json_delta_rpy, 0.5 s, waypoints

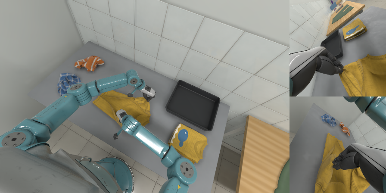R 406 117 900, 0 0 -100, 42 91 0, 0, tips 15 45 125, 22 51 126, 5 43 124. L 617 79 914, -1 0 -100, -51 86 0, 0, tips 12 -41 125, 22 -48 125, 4 -49 125. Base. Camera 249 -99 1692, 42 23 -88, 60 -80 7

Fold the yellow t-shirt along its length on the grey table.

{"right": {"position": {"x": -25.5, "y": -37.7, "z": 19.5}, "rotation": {"roll": -0.2, "pitch": 0.2, "yaw": -0.2}, "thumb": {"thumb_x": 5.9, "thumb_y": 39.7, "thumb_z": -21.7}, "index": {"index_x": -4.5, "index_y": -28.5, "index_z": -15.9}, "middle": {"middle_x": 0.2, "middle_y": -9.6, "middle_z": -6.1}}, "left": {"position": {"x": 12.7, "y": -8.9, "z": 5.6}, "rotation": {"roll": 0.3, "pitch": -0.5, "yaw": -0.5}, "grip": 0.01, "thumb": {"thumb_x": 8.0, "thumb_y": -40.4, "thumb_z": -22.2}, "index": {"index_x": -4.3, "index_y": 25.2, "index_z": -13.8}, "middle": {"middle_x": 1.4, "middle_y": 12.0, "middle_z": -6.8}}, "base": {"forward": 0.1, "left": 0.0, "turn_left": 0.0}}
